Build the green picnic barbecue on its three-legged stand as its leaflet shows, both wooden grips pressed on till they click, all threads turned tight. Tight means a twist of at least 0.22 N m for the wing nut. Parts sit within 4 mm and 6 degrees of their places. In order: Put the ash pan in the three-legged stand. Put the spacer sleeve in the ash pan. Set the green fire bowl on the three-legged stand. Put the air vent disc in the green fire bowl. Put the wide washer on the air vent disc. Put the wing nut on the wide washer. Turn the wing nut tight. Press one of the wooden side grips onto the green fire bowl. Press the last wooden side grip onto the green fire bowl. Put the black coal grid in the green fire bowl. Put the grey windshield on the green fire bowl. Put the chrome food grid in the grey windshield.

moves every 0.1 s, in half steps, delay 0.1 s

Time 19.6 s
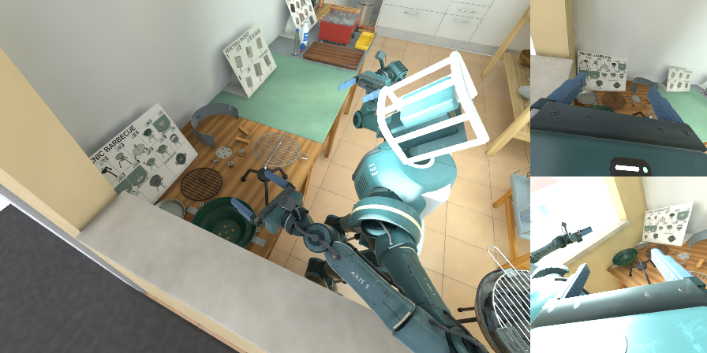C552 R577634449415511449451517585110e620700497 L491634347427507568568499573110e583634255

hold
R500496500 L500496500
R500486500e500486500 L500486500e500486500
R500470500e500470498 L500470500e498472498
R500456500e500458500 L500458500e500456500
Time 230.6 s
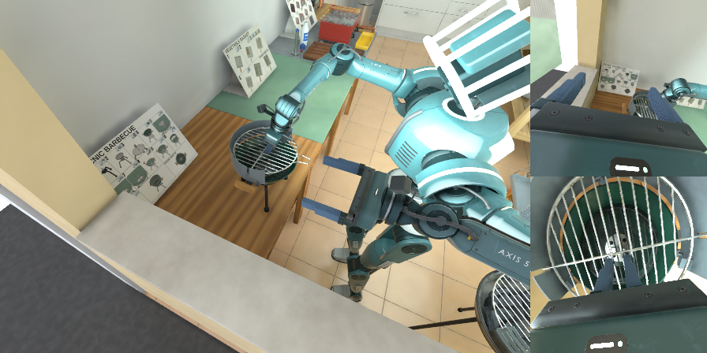C552 R506673416477597511544500590020e565612469 L526603329411507545545499589110e639603265

hold
hold
hold
R508482498
R520462499500500500511
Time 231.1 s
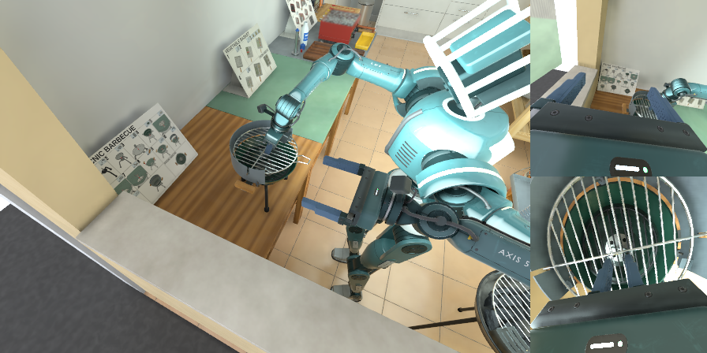C552 R506673416476597511544500590024e565612469 L526603329411507545545499589110e639603265

R538446504
R551442511500500500518
R563438514
R567438516500500500512
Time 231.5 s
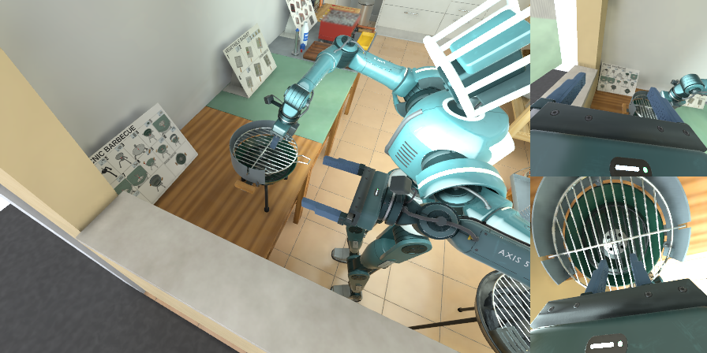C552 R513663417476596511544500590043e568606473 L526603329411507545545499589110e639603265

R567440516
R563444516500500498505
R551454511
R536468508
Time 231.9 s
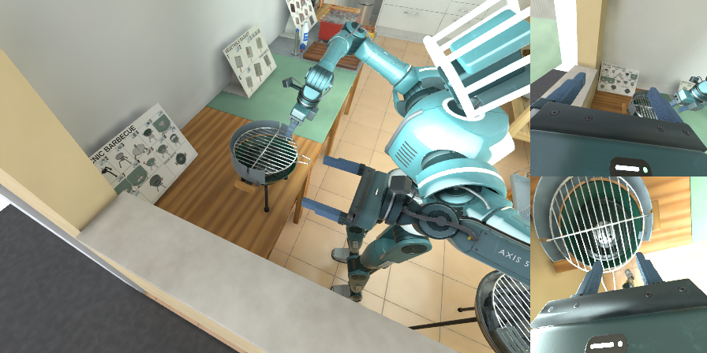C552 R527651420475596511543500590060e574599481 L526603329411507545546499589110e639603265

R518484505
hold
R500500500
hold
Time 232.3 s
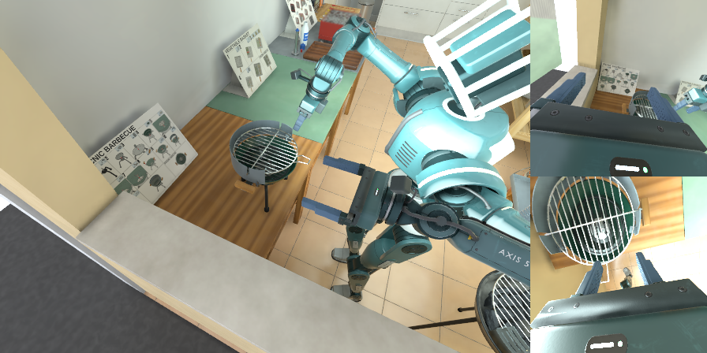C552 R531646421476596512544500590060e577597483 L526603329411507545545499589110e639603265

hold
hold
hold
R500502500
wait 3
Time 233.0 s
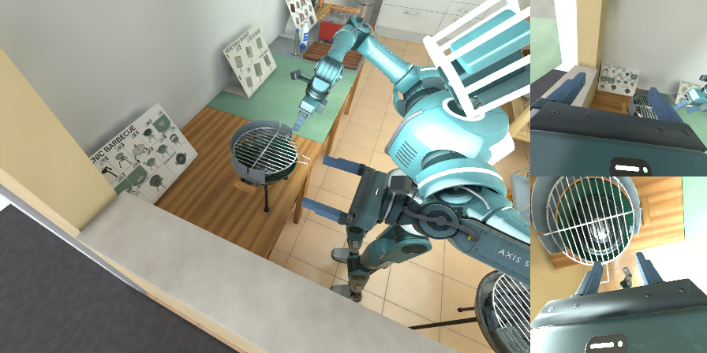C552 R531646421476596512544500590060e577597483 L526603329411507545545499589110e639603265

hold
hold
hold
hold
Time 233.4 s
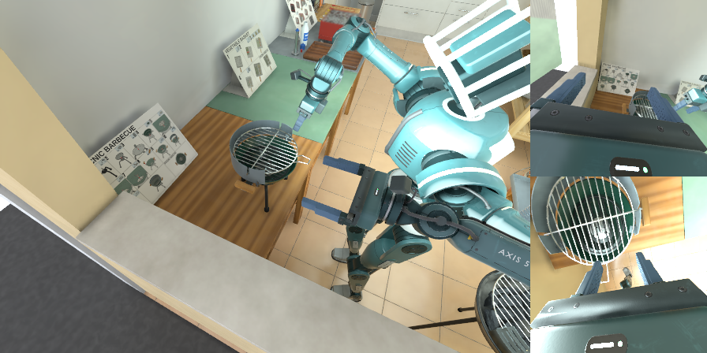C552 R531646421476596512544500590060e577597483 L526603329411507545545499589110e639603265

hold
hold
hold
hold
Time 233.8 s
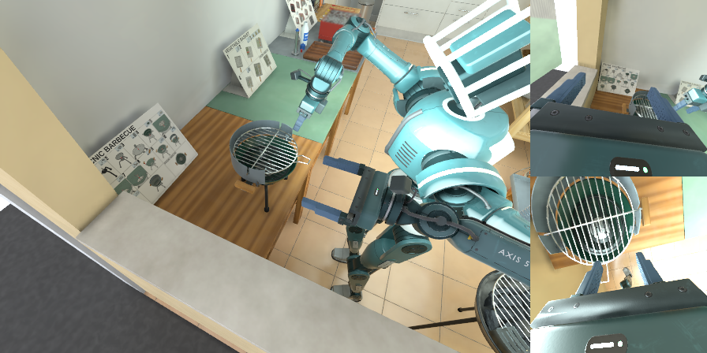C552 R531646421476596512544500590060e577597483 L526603329411507545545499589110e639603265

done
